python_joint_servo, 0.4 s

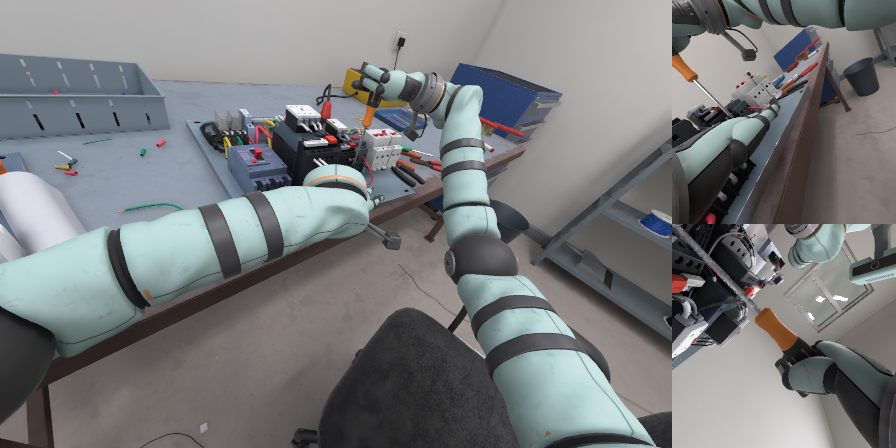R joints 92 52 12 51 147 -99 -110, 772 -301 236, 84 54 6, -55 82 16, 0, tips 31 65 77, 15 33 53, 5 34 54. L joints 120 5 -67 61 64 -59 72, 622 -301 7, 10 -32 -94, -76 58 -28, 25, tips 47 -87 63, 22 -121 81, 3 -129 86. Torso joints 12. Base. Head -28 15. Camera 347 -46 315, 60 -45 -65, -41 -88 24
right.servo_j([1.609, 0.912, 0.208, 0.894, 2.562, -1.736, -1.920])
right.gripper.move(0.000)
right.move_thumb(0.031, 0.065, 0.077)
right.move_index(0.015, 0.033, 0.053)
right.move_middle(0.005, 0.034, 0.054)
left.servo_j([2.100, 0.085, -1.170, 1.057, 1.123, -1.037, 1.253])
left.gripper.move(0.025)
left.move_thumb(0.047, -0.087, 0.063)
left.move_index(0.022, -0.121, 0.081)
left.move_middle(0.003, -0.129, 0.086)
torso.move(0.012)
base.move(0.000, 0.000, 0.000)
head.move(-0.490, 0.262)

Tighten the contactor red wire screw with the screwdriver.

right.servo_j([1.592, 0.909, 0.214, 0.905, 2.564, -1.735, -1.924])
right.move_thumb(0.029, 0.069, 0.073)
right.move_index(0.016, 0.038, 0.046)
right.move_middle(0.006, 0.038, 0.049)
left.move_index(0.022, -0.120, 0.081)
head.move(-0.489, 0.264)
